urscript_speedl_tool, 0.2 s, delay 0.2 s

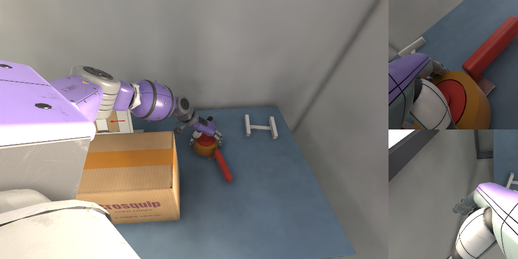R 506 176 267, 65 -14 75, 3 99 15, 96, tips 16 -12 123, 21 101 126, 4 107 125, -12 107 122. L 47 629 454, 0 100 -1, -100 0 -1, 96, tips 16 14 122, 22 -109 122, 4 -107 126, -12 -103 122. Base. Head 40 50. Camera 664, 0 77 64, 100 0 0

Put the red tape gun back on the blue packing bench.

speedl(in_tool([0.000, 0.000, 0.000, 0.00, 0.00, 0.00]), a=5) # right
rq_move(0) # right
set_thumb([0.000, 0.000, 0.000]) # right
set_index([0.000, 0.000, 0.000]) # right
set_middle([0.000, 0.000, 0.000]) # right
set_ring([0.000, 0.000, 0.000]) # right
speedl(in_tool([0.000, 0.000, 0.000, 0.00, 0.00, 0.00]), a=5) # left
rq_move(0) # left
set_thumb([0.005, 0.024, -0.003]) # left
set_index([0.002, -0.033, -0.013]) # left
set_middle([0.003, -0.030, -0.006]) # left
set_ring([0.000, -0.008, -0.003]) # left
set_base([0.000, 0.000, 0.00])
set_head([0.00, 0.00])
